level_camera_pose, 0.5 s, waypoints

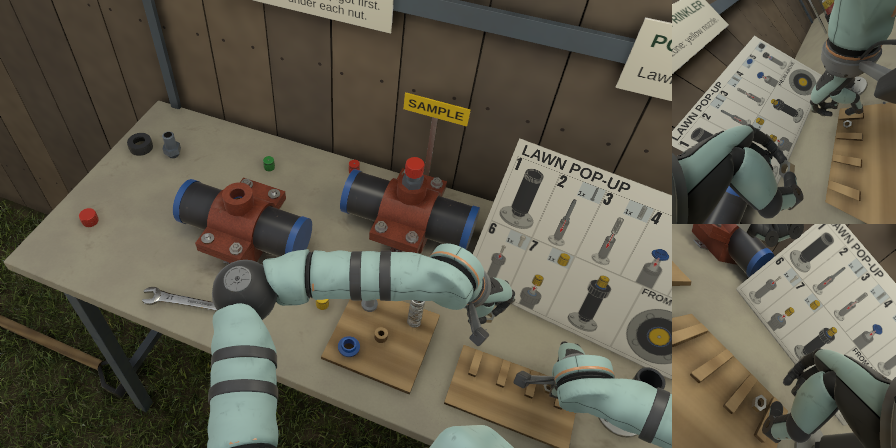R 366 968 457, 0 100 0, 42 0 91, 15, tips 14 20 91, 14 58 92, 6 37 62. L 243 877 520, 0 100 0, -86 0 -52, 6, tips 15 -25 90, 15 -51 92, 6 -38 53. Base. Camera 1018, 0 77 63, 100 1 0
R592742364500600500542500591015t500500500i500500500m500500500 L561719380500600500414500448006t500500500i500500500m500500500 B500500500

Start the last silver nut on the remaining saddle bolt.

R591753364500600501536499593015i501501500 L561719380500600500414500448000t501493497i501508495
